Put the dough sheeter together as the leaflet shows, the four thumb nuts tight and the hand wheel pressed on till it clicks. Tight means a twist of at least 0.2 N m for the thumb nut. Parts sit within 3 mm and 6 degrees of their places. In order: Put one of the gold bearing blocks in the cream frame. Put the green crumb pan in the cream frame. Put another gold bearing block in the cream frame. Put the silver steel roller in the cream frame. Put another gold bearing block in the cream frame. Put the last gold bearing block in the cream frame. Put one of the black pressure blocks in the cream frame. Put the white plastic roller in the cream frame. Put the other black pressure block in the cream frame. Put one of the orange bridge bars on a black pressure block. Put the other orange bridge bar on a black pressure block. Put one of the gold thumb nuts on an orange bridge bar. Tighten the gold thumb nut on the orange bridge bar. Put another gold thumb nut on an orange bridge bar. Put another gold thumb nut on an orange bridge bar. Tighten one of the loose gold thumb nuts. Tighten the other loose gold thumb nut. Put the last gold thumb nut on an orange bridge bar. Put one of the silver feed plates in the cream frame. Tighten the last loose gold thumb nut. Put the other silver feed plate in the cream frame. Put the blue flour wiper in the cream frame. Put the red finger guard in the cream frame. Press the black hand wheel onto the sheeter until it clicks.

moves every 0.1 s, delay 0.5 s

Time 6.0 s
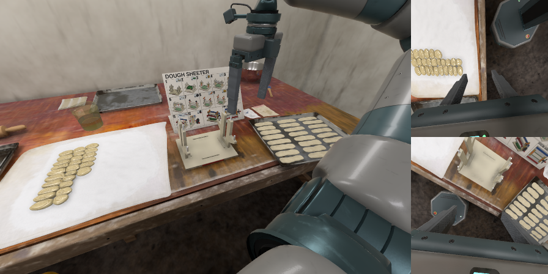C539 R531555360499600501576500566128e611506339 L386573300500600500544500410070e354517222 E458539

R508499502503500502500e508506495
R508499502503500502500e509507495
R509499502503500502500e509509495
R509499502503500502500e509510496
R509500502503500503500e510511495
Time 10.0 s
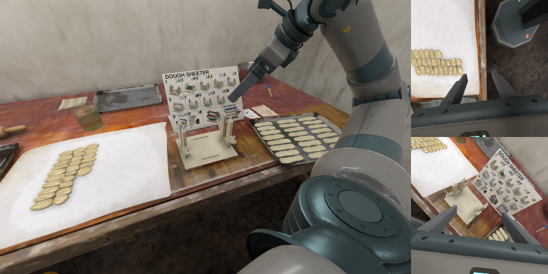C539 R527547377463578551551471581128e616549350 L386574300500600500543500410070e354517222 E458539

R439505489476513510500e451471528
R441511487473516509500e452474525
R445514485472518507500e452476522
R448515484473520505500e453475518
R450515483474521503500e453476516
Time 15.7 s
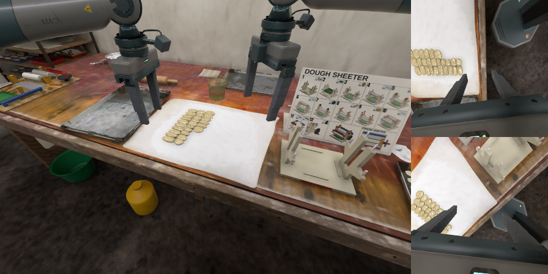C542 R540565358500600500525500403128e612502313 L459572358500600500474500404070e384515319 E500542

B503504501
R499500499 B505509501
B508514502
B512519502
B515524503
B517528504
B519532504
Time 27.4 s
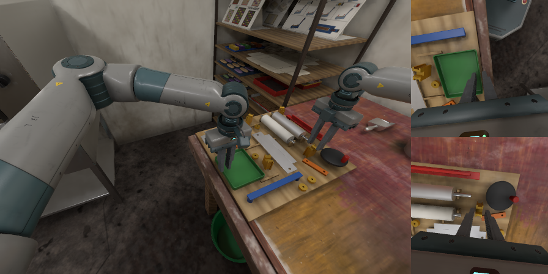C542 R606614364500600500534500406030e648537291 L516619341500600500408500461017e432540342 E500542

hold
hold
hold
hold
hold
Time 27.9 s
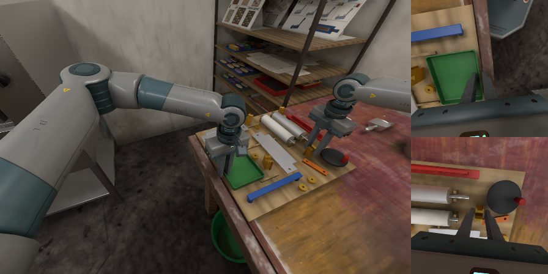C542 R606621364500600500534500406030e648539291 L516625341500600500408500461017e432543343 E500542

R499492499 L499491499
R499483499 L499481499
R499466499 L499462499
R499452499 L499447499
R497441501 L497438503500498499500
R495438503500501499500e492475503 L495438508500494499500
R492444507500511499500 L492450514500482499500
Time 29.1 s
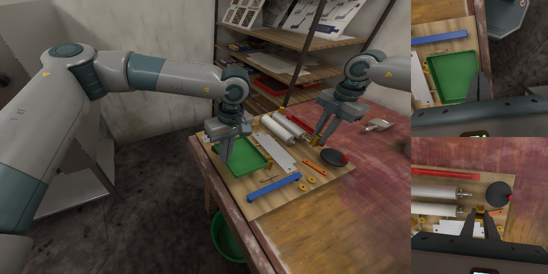C542 R606603364500600500534500406021e648533290 L515605342500600501409500459002e430532341 E500542

R476466522501541499500 L485477530500455499500e495486495
R477467521501540499500 L486477530501456500500e498486495
R480471519501537499500 L486477530501456500500e499486495
R484475515501531500500 L486477530501455500500e501486495
R489483510501520500500 L485477530501455500500e502486495
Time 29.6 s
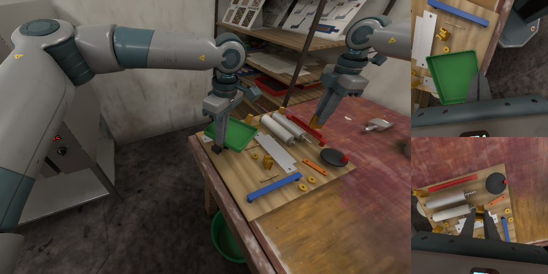C542 R600586371500600499493499400021e641523296 L511593351500600500441500419002e427523338 E500542

L485477530501455500500e503487495
L485477530501455500500e505487495
L486478530501456500500
L487479527501460500500
L489482523500466500500
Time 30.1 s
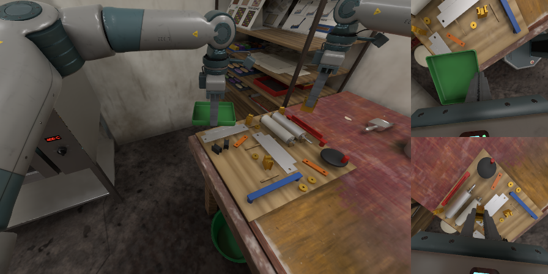C542 R592574379501600499442500419021e631515304 L506584364500600500502500400002e426516336 E500542

L492487514501477500500
hold
L497498501501496500500
hold
L499499499
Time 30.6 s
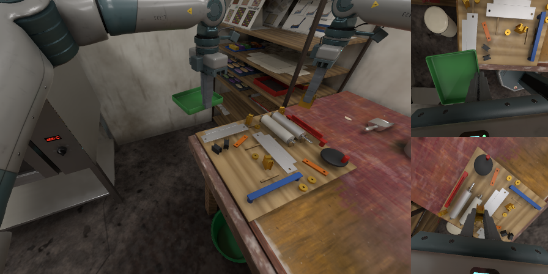C542 R590572381500600500435500424021e629513305 L501575377500600500561500421002e427511333 E500542

hold
B498500498
B493499492
R499497498500501500500 B484498482
B475496472
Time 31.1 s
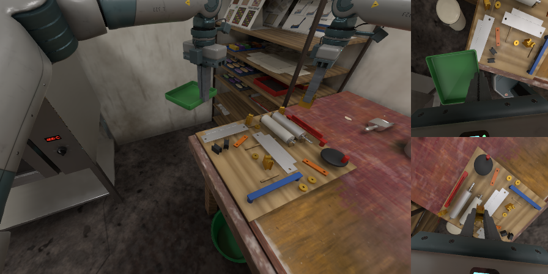C542 R590572381500600500435500424021e629513305 L499572381500600500576500434002e428509333 E500542

B467495463
B459495454
B452495446
L498499499 B445494438
B440494432
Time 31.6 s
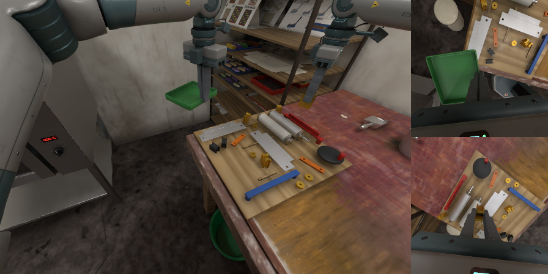C542 R590573380501600500435500424021e630513303 L499573380501600500575499434002e428509331 E500542

B435494426
B431494422
B428494419
B426494417
B426494416
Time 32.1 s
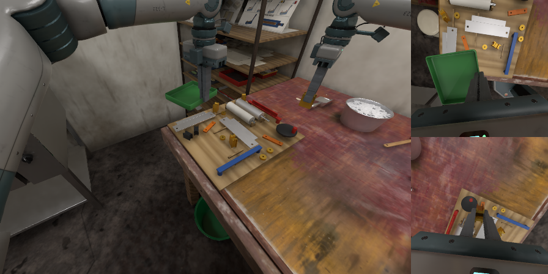C542 R590572380500600500434500424021e629513304 L499572380500600500575500434002e428509332 E500542

B426494416
B428494418
B430494421
B434494425
B438494429
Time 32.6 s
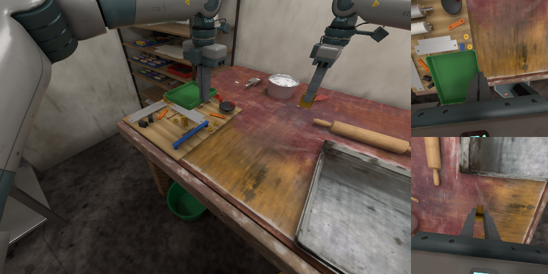C542 R590572380500600500434500424021e628513304 L499572381500600500575500434002e427509332 E500542

B444494436
B450494443
B457495451
B464496459
B472496468
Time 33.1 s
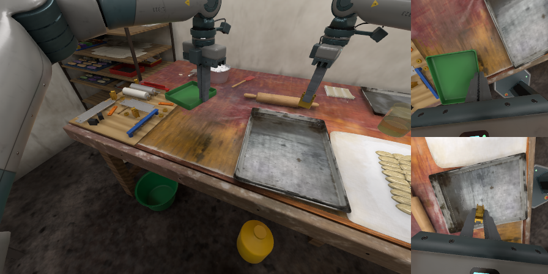C542 R590572381500600500434500424021e628513305 L499572381500600500575500434002e427509333 E500542

B481497478
B490498488
B498499495
B506497493
B512493486
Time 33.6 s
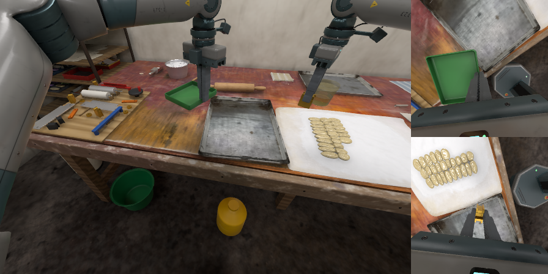C542 R590572381500600500434500424021e628513306 L499572381500600500575500434002e427509334 E500542

B518488477
B523483470
L502498498500500501500 B529479462
B534475455
B539472448
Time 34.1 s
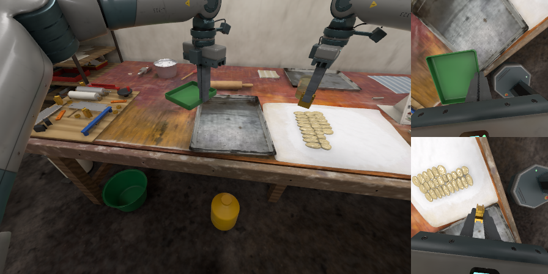C542 R590572381501600500435500424021e629513306 L499572382501600500575500434002e428510333 E500542

B544469442
B547465437
B550462432
B552460429
B554459426
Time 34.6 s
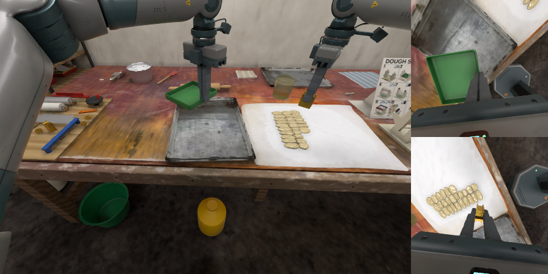C542 R591572381500600500434500424021e629513305 L499572381500600500575500434002e429509333 E500542

B555458424
B556457422
B557457422
B556457424
B555458425
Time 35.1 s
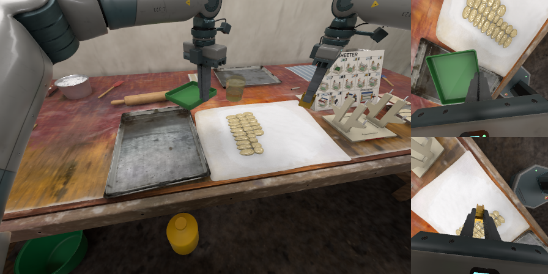C542 R590572381500600500434500424021e629513305 L499572381500600500575500434002e429509333 E500542

B553460428
B551462431
B547464435
B544467440
B540471446
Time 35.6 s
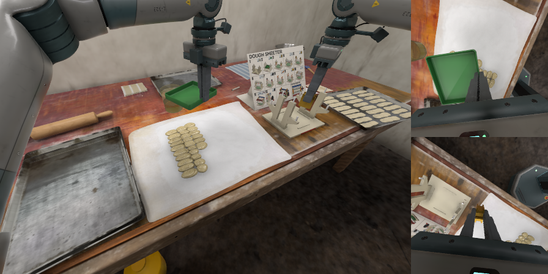C542 R590572380500600500434500424021e629513304 L499572381500600500575500434002e428509332 E500542

B536474452
B530478459
B525482466
B520487474
B514491482
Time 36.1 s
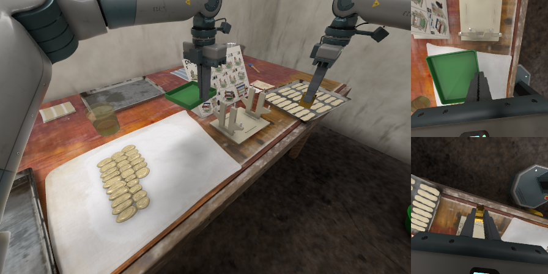C542 R590572380500600500434500424021e629513304 L499572380500600500575500434002e428509332 E500542

L498499499 B507495490
hold
hold
hold
hold
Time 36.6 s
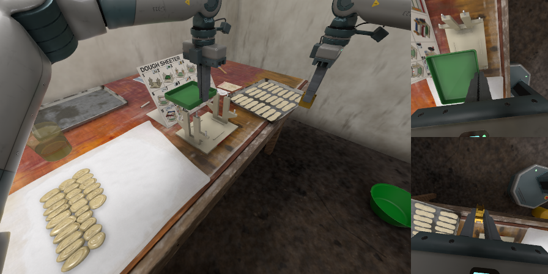C542 R590572380500600500434500424021e628513304 L498572380500600500575500434002e427509332 E500542

hold
hold
hold
hold
hold
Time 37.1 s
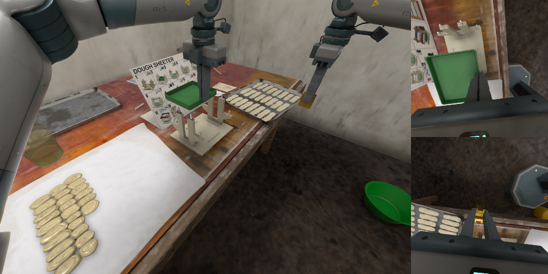C542 R590572380500600500435500424021e629513305 L499572381500600500575500434002e428509333 E500542

hold
hold
L505502505
L511507513
L520517524500499500500
